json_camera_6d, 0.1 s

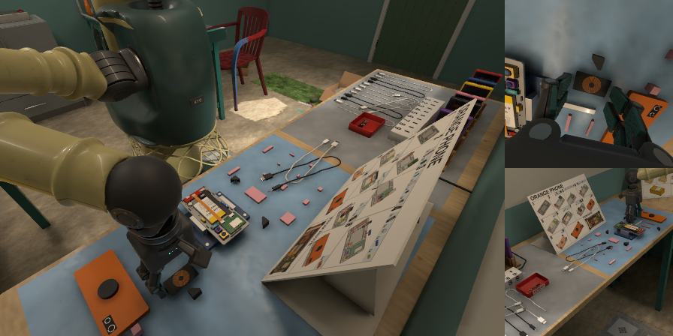R -144 188 470, -6 69 72, -71 47 -52, 67. Base. Camera 480, -1 -74 -67
{"arm": {"position": [-0.144, 0.188, 0.470], "rotation": [0.698, 0.545, -0.464, -0.713, 0.474, -0.516], "gripper": 0.067}, "base": [0.000, 0.000, 0.000]}

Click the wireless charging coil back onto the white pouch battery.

{"arm": {"position": [-0.143, 0.191, 0.474], "rotation": [0.698, 0.545, -0.464, -0.714, 0.474, -0.515], "gripper": 0.067}, "base": [0.000, 0.000, 0.000]}
